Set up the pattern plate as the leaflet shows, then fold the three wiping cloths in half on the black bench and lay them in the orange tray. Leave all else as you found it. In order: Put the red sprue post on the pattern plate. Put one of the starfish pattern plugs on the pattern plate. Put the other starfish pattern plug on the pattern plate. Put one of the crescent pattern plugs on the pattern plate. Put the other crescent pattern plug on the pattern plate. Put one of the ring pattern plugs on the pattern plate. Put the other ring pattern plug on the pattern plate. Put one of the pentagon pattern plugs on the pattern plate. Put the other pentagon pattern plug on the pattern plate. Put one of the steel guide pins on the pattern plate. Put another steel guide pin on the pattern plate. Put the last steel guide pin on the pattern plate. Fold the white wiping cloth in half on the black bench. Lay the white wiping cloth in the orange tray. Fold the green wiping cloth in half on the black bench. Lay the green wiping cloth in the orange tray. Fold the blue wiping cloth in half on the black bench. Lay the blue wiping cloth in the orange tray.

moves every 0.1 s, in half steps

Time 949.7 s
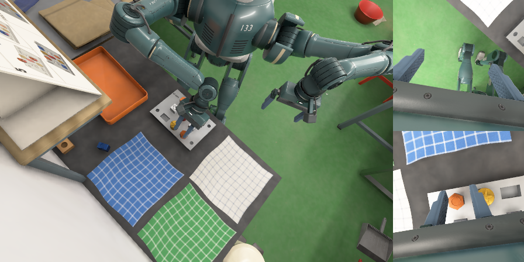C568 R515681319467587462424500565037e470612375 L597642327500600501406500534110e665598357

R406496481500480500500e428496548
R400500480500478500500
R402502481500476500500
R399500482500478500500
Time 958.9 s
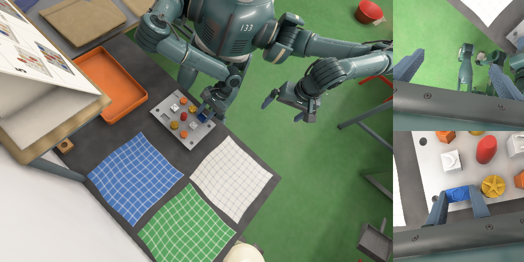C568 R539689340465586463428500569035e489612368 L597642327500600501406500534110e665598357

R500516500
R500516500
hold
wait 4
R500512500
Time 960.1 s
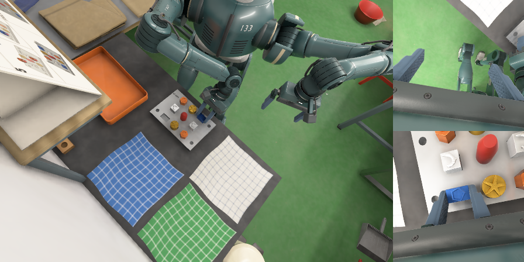C568 R539690340465586464428500569035e490612368 L597642327500600501406500533110e665598357

hold
hold
R500498500500500500510
R500498500500500500507
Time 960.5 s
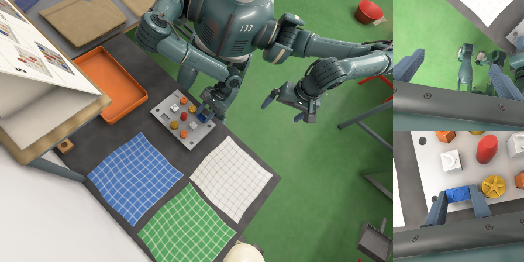C568 R539689340465586464428500569042e489612368 L597642327500600501406500534110e665598357

hold
hold
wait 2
R500494500
R499486502
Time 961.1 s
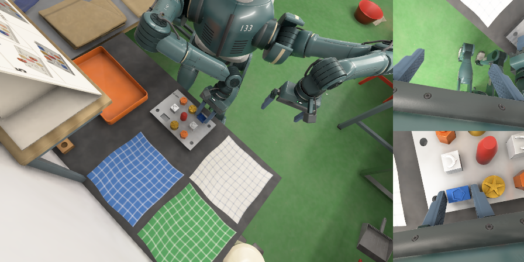C568 R539688340465586464428500569042e489611368 L597642327500600501406500534110e665598357

R499476502
R500466500500498500500
R500460500
R496458500
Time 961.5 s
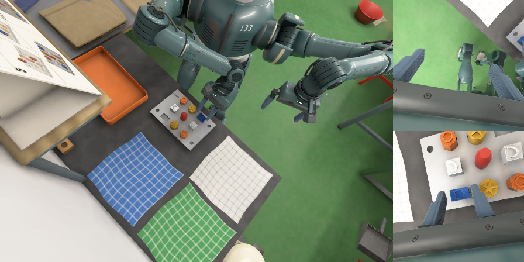C568 R539681340466586463427500568042e488608370 L597642327500600501406500534110e665598357

R474464498
R448472496502502501500
R422486494
R405496492500504500500
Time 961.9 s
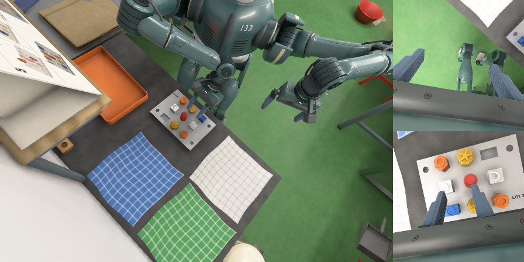C568 R525676339465587464428499569042e477604375 L597642327500600501406500534110e665598357

R399502491500506500500
R399502491500506500500e423500546
R398502492500504500500e429500551
R398500492500504500500
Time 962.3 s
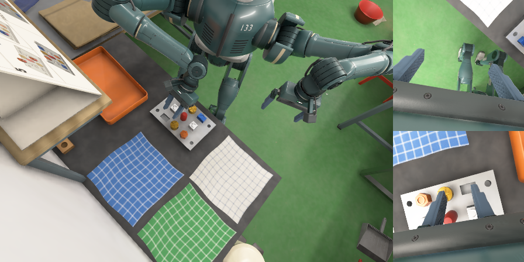C568 R503676337464587466430500572042e460605385 L597642327500600501406500534110e665598357

R399502495500506500500
R399502500499506502500
R398502506499506502500
R400502511500506500500e450512566
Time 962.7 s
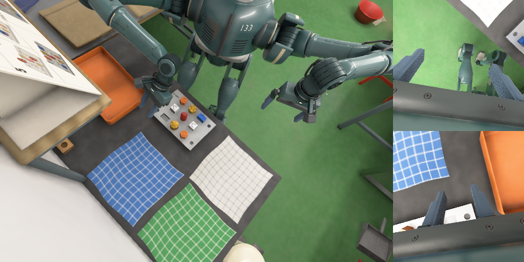C568 R480676337463587467434500575042e445608399 L597642327500600501406500534110e665598357

R401502514500508500500e456512567
R400502516499508502500e458516568
R399504518502506501500
R401504517502506501500
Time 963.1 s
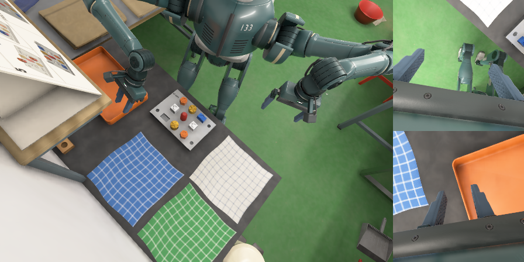C568 R458677341461587469438500578042e436612414 L597642327500600501406500534110e665598357

R401504517499508502500
R400502518499508502500
R399502518500508500500e484516557
R400502516500508500500
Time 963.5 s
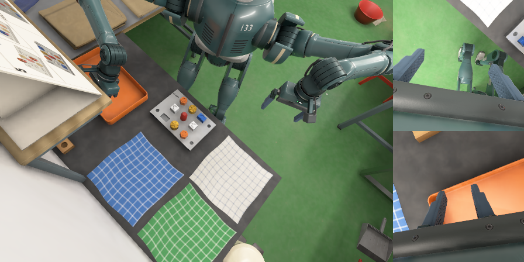C568 R436678345459587471442500582042e431617428 L597642327500600501406500534110e665598357

R402504515500506500500
R402506515500506500500
R400506511499508502500
R400508507499508502500
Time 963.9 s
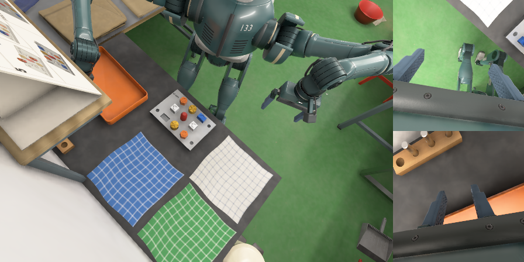C568 R414679347458587473447500585042e429622436 L597642327500600501406500534110e665598357

R400510502502508501500e500500496
R402512499500508500500e500502487
R407510497499508502500e498516486
R415512499499506502500
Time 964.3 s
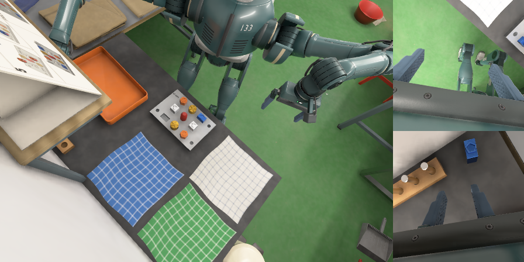C568 R392682347456587476452499588042e429624434 L597642327500600501406500534110e665598357

R427510498500504500500
R436508498500504500490
R444508500
R452510502499500502500
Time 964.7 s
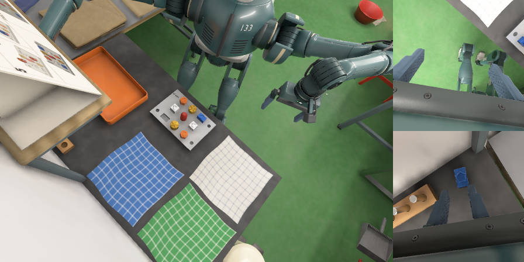C568 R378684347456587477454499589032e429625429 L597642327500600501406500534110e665598357

R465506502
R479504501
hold
hold
R500500500
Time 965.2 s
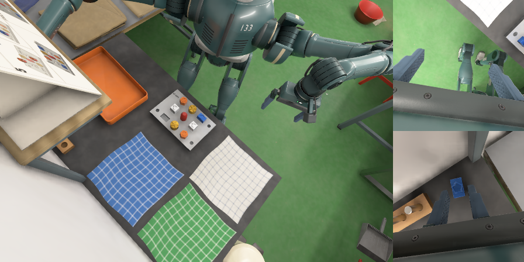C568 R374684347455586477453500588032e429626428 L597642327500600501406500534110e665598357

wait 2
R500502500
R498506499
R496512495
R494516495
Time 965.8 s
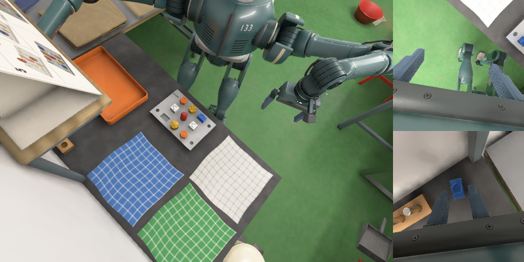C568 R374686347455587477453500589032e429627427 L597642327500600501406500534110e665598357

R493518496500498500500
R494520495
R494520495
R494518495500498500500
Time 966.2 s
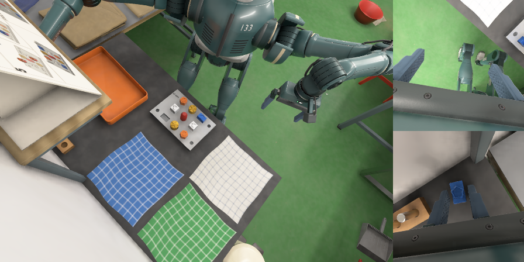C568 R372690346456587477453500588032e429628425 L597642327500600501406500534110e665598357

R495512497
R498506499
R500504500
hold
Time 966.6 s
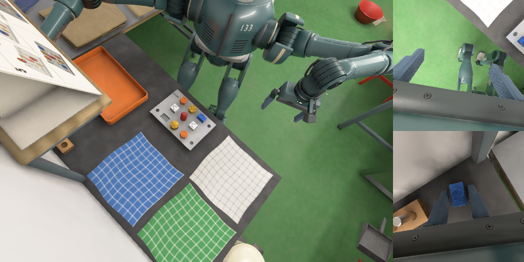C568 R372692345456587476452500588032e430629424 L597642327500600501406500534110e665598357

hold
hold
R500500500500500500468
hold
hold
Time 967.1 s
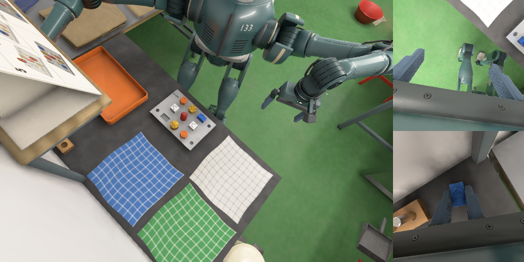C568 R371692345456587476452500588022e430629424 L597642327500600501406500534110e665598357

hold
hold
hold
R500494500
R500486500
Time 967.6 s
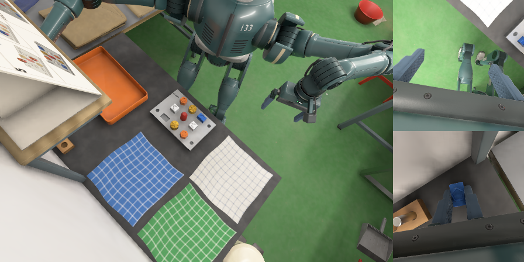C568 R371691345456587476452500588021e430629424 L597642327500600501406500534110e665598357

R502474501
R507464504
R525460508500502500500
R546466515500506500500e497478537
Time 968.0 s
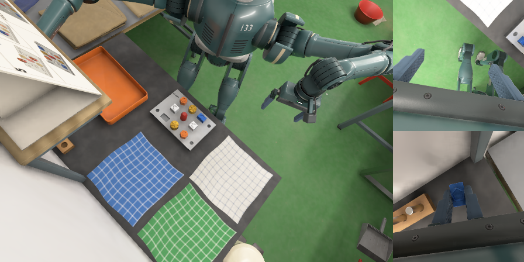C568 R375684347455586477453500588021e429627427 L597642327500600501406500534110e665598357

R569476520500508500500
R585484523500510500500
R591490524501512498500
R592490523501512498500
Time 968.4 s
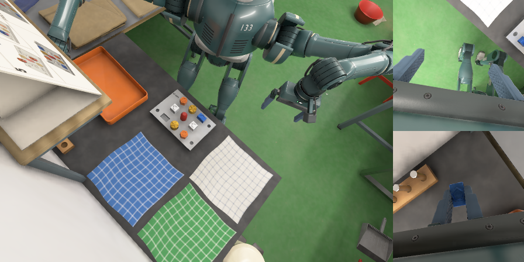C568 R394680352454586480460500592021e428625436 L597642327500600501406500534110e665598357

R592492518500514500500
R591492511500518500500
R590494504501520498500e504484475
R589496497501522498500e506478463
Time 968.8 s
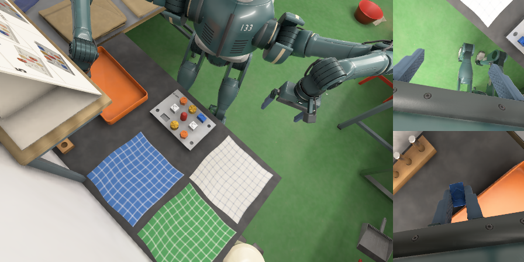C568 R414679354451586486473500596021e429623436 L597642327500600501406500534110e665598357

R588498491501524498500e509480448
R585498488501524498500e512478441
R586498486500524500500
R586498486500526500500
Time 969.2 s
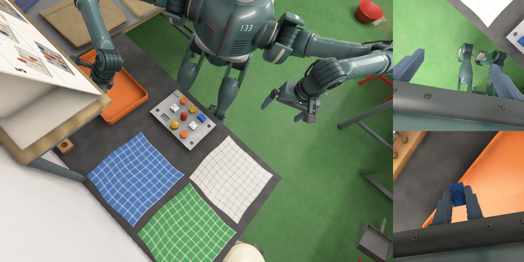C568 R433678351450586496491500600021e431618424 L597642327500600501406500534110e665598357

R585498488500526500500
R586498486500526500500
R586498486501526498500e535482428
R586498486501526498500
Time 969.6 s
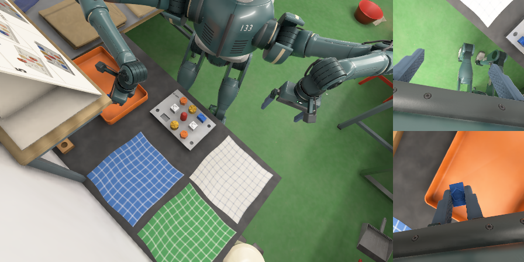C568 R452678349450586506512499599021e437615408 L597642327500600501406500534110e665598357

R586498486498528499500
R588500487498528499500
R591500486500530500500e560476432
R592500482500534500500e573462432
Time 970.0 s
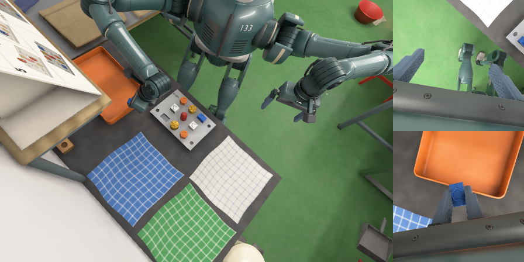C568 R472678346452586517534500594021e448612393 L597642327500600501406500534110e665598357

R591498481500536500500e574470439
R588500482500536500500e573480445
R588502482498534499500e574480453
R587504484499532497500e590462461
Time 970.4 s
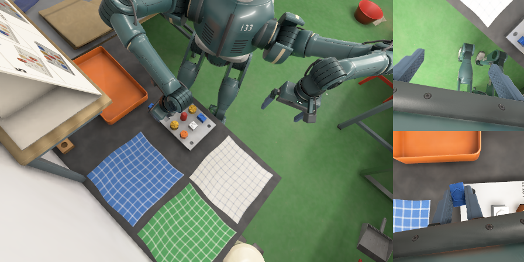C568 R492678342459586530558500581021e465606380 L597642327500600501406500534110e665598357

R570510487501528498500e597450473
R548516489498520499500e585460483
R526524493498510499500e550484490
R508526497e521502490
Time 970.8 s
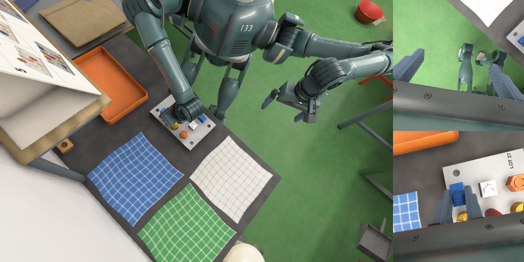C568 R501682340463586534568500573021e483599375 L597642327500600501406500534110e665598357

R500522500e505506494
R499514502e505504496
hold
R500500500
hold
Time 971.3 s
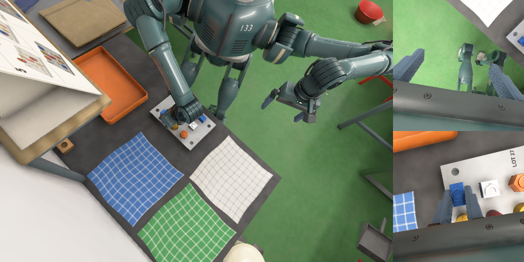C568 R501685340463586534568500573021e484600374 L597642327500600501406500534110e665598357

hold
R500500500
R500502500
R500504500
R499504497
R499506497499502502500
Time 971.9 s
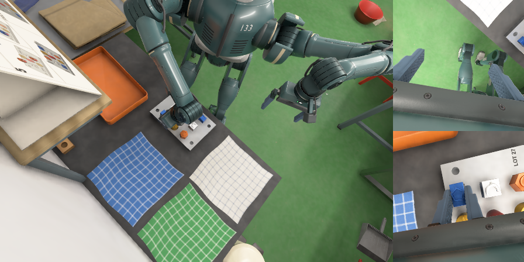C568 R501686340463586534568500573021e484600374 L597642327500600501406500534110e665598357

R500506500
R500506500500500500500
R500506500
R500506500
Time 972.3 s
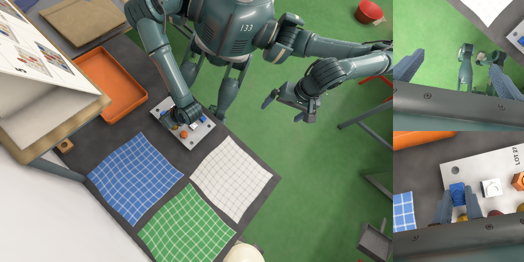C568 R501687340463586534568500573021e484601374 L597642327500600501406500534110e665598357

hold
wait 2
R500502500
R500504500
R500508500
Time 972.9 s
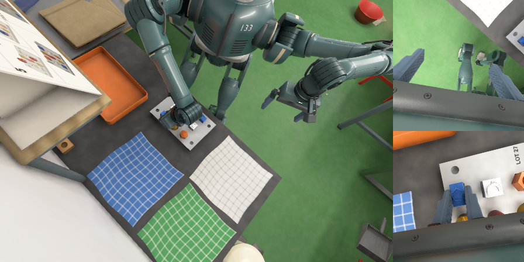C568 R501688340463586534568500573021e484601374 L597642327500600501406500534110e665598357

R500512500e505500498
R500512500
R500512500
R500514500
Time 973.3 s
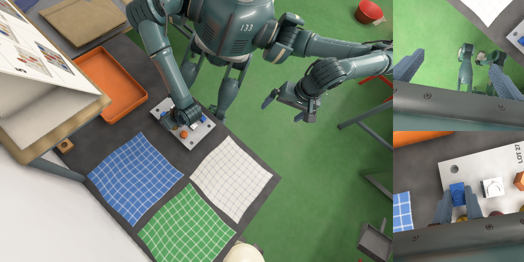C568 R501689340463586535568500573021e485601373 L597642327500600501406500534110e665598357

R500514500
R500516500
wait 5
R499512502
R499508502
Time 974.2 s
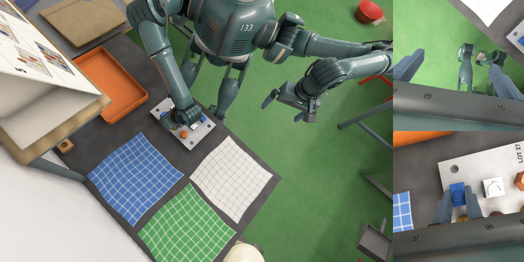C568 R501689340463586535568500573021e485602373 L597642327500600501406500534110e665598357

R500504500
R500502500
R500500500
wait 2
R500500500500500500510
R500500500500500500509
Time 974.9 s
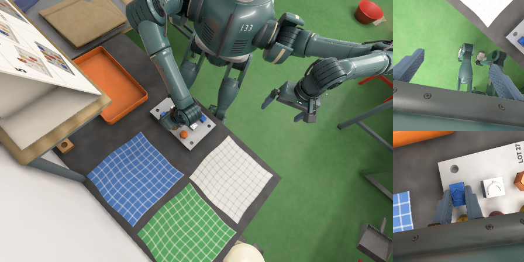C568 R501689340463586535568500573025e485602373 L597642327500600501406500534110e665598357

hold
hold
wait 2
R499494502
R499486502
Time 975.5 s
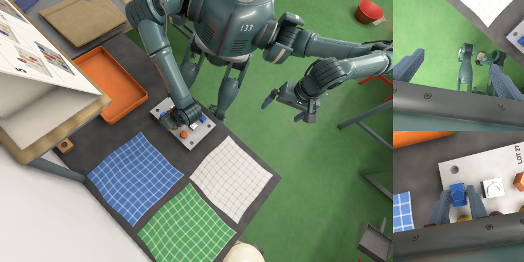C568 R500688340463586535568500573030e485601373 L597642327500600501406500534110e665598357

R499474502
R496464503500496500500
R484462501500488500500
R469466500500482500500
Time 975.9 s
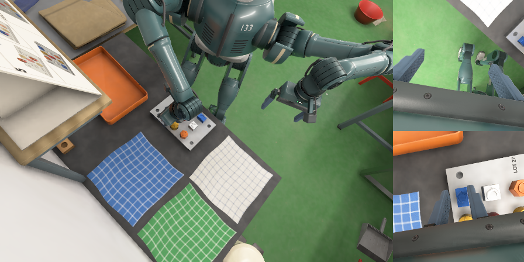C568 R498681340461586532564500577030e484597376 L597642327500600501406500534110e665598357

R456480498500474500500
R447492498500466500500
R444498496500464500500
R441498497500464500500e447504524
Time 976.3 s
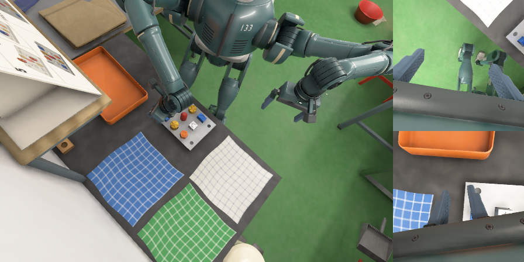C568 R486679339455587521542500591030e477593381 L597642327500600501406500534110e665598357

R441498497500464500500e433518526
R443498498500464500500e429524529
R444498496500464500500e430530531
R442498495499464502500e432530535
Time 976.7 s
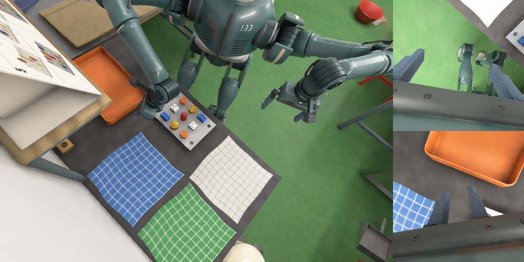C568 R474678338451587508515500599030e461598388 L597642327500600501406500534110e665598357

R441498497501464503500e440526539
R440498494500464500500e444524543
R439500491500464500500e449522546
R436500489500464500500e457518545
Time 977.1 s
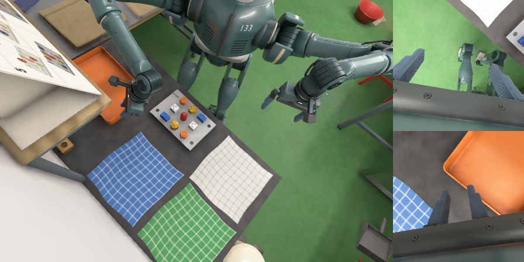C568 R460678337451587494487500599030e449604397 L597642327500600501406500534110e665598357

R433500486500464500500e454528546
R430502484499464502494e456532547
R426504482499464502500
R427504480500464500500
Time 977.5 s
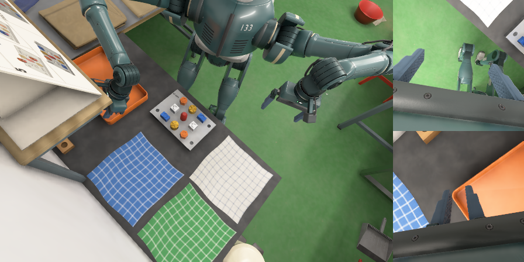C568 R444678333454587480460500592024e439609408 L597642327500600501406500534110e665598357

R428502479500464500500
R427504480500464500500e474536538
R429504481500464500500e477536535
R435504482499468502500
